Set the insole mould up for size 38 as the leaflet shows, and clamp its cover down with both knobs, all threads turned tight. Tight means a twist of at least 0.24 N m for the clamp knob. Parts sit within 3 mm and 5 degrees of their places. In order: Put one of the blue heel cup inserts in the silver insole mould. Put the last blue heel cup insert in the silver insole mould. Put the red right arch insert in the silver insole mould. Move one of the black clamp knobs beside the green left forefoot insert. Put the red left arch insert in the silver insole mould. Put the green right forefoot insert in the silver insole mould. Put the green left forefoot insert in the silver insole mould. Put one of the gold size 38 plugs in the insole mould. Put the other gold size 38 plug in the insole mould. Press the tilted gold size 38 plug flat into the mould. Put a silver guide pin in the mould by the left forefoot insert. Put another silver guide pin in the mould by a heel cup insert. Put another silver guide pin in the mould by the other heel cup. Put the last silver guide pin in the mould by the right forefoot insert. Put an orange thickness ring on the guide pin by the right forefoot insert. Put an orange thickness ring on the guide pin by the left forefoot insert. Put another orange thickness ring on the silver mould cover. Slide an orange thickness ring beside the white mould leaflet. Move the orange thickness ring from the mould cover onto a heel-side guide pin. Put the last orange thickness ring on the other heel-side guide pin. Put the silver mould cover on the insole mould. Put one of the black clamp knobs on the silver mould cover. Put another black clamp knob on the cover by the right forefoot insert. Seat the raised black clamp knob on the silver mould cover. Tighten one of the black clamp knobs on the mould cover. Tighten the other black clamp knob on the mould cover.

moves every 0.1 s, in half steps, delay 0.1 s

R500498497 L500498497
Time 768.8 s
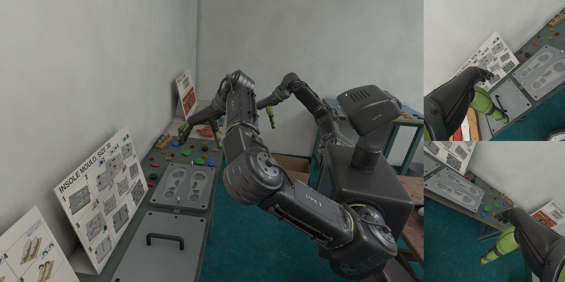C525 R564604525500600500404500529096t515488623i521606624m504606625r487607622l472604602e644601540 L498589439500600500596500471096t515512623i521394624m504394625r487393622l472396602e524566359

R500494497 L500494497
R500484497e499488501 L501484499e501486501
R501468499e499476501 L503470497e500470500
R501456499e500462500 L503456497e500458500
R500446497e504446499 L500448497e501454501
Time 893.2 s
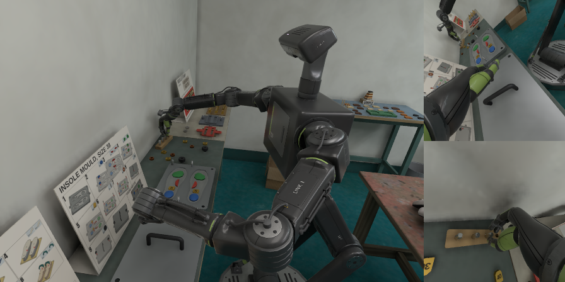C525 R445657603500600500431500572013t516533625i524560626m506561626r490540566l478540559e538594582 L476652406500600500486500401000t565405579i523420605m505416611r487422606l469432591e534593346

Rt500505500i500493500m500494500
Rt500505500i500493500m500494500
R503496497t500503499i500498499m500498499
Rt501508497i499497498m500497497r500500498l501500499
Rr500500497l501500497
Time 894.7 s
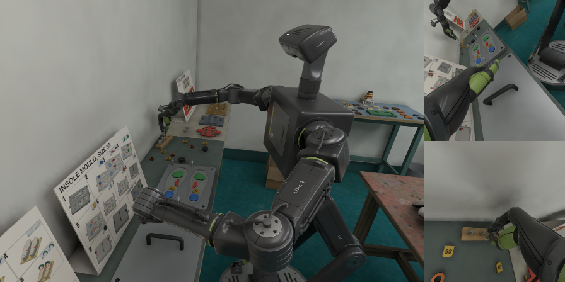C525 R446645589500600500425499566003t515537624i524553626m506556626r490541558l478541553e541589585 L477652406500600500486500401000t565405579i523420605m505416611r487422606l469432591e534593346

R509498367499476499500
R509498367497474500500
R511498366499474501500
R511496369500474500500e464514476
R511498369499472499500e460514471
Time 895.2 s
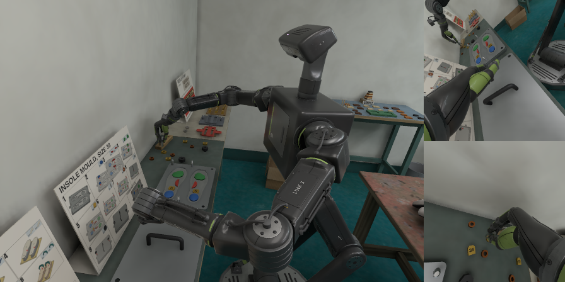C525 R448644554499600500412499548003t515537624i524553626m506556626r490542558l478541552e537592582 L476652406500600501486500401000t565405579i523420605m505416611r487422606l469432591e534593346

R511496369499472499500e455516465
R511498369500472500500
R511496369499472501500
R509496370497472500500
R511498372499472499500
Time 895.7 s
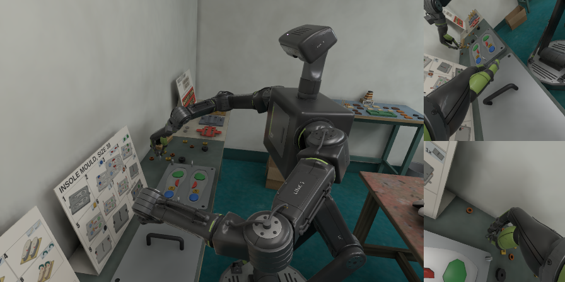C525 R451644516500600500402500521003t515537624i524553626m506556626r490542558l478541552e523598569 L476652406500600501486500401000t565405579i523420605m505416611r487422606l469432591e534593346

R512498370500474500500e447518432
R512496370499476501500e447512427
R511498369499478501500
R511500372500478500500
R510512383500480500500
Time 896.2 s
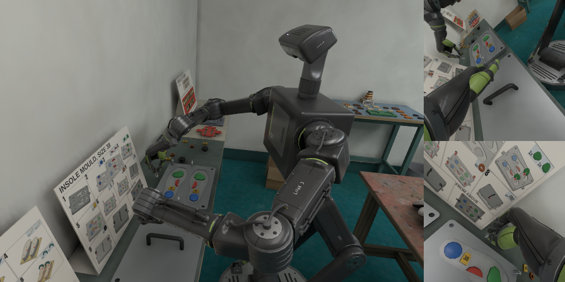C525 R452644485500600500400500501003t515537624i524553626m506556626r490542558l478541552e511602554 L476652406500600501486501401000t565405579i523420605m505416611r487422606l469432591e534593346

R509524403499486501500
R507536439499490501500
R505538476e500514479
R503524497
hold
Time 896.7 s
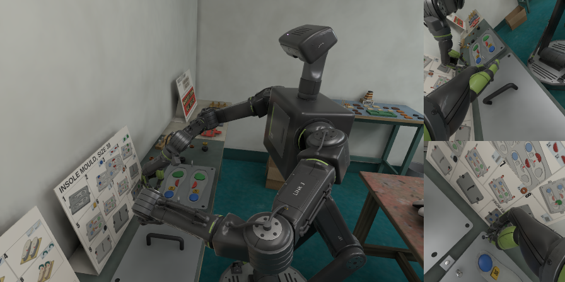C525 R454651463500600500401500489003t515537624i524553626m506556626r490542558l478541552e506607538 L476652406500600501486501401000t565405579i523420605m505416611r487422606l469432591e534593346

hold
R501498501
hold
Rt501508498i498495498r500501499
hold
hold
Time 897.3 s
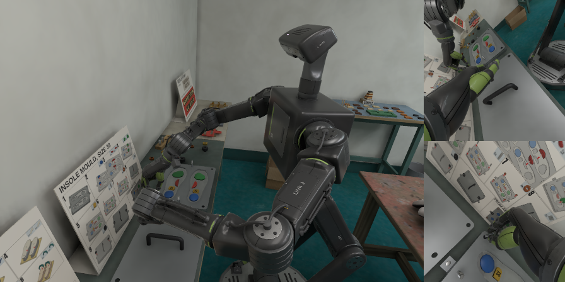C525 R454652463500600500401500489003t515537624i524553626m506556626r490542558l478541552e507607538 L476652406500600501486501401000t565405579i523420605m505416611r487422606l469432591e534593346

hold
hold
R503498506
hold
hold
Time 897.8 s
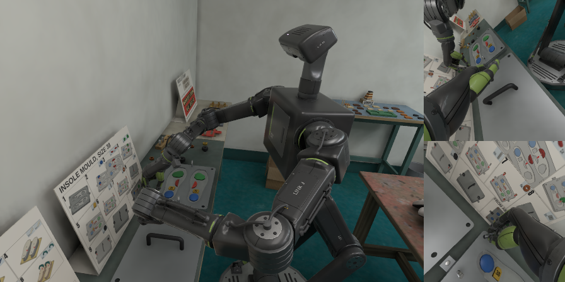C525 R454653464500600500401500489003t515536625i524553626m506556626r490543557l478542552e507607538 L476652406500600501486501401000t565405579i523420605m505416611r487422606l469432591e534593346

hold
R501502501
R501504501
R503506500
R503506500
R503508503
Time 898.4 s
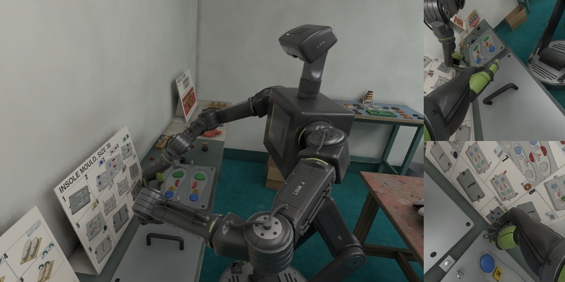C525 R454654463500600500401500489003t515536625i524553626m506556626r490543557l478542552e507608538 L476652406500600501486501401000t565405579i523420605m505416611r487422606l469432591e534593346

R503510503
R501512501
R501514501
R501514501
R503512503
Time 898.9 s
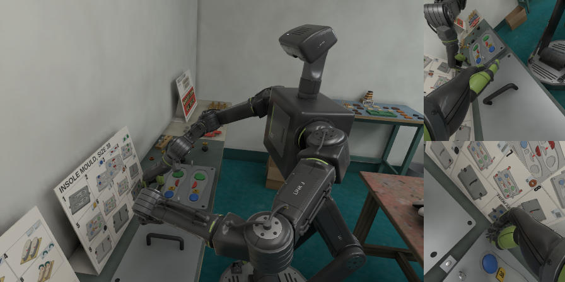C525 R454657464500600500401500489003t515536625i524553626m506556626r490543557l478542552e508610538 L476652406500600501486501401000t565405579i523420605m505416611r487422606l469432591e534593346

hold
hold
hold
R501498501
hold
